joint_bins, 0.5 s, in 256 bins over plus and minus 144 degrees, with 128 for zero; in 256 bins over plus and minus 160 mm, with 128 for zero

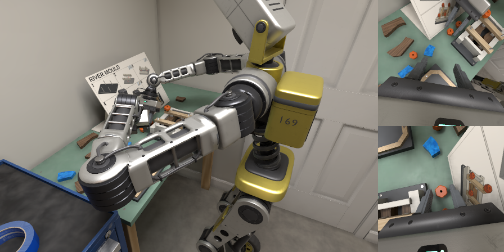R joints 74 21 -90 67 -74 59 -57, 520 -1 35, -4 54 -84, 100 8 0, 42. L joints 72 66 -79 126 -105 54 10, 427 156 135, 38 -45 -81, -77 -64 0, 65. Torso joints 452. Base. Camera -71 671 614, 39 -74 -55, -88 -48 2

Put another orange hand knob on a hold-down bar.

127 128 128 127 128 127 127 90 128 128 128 128 128 128 128 150 128 128 128 128
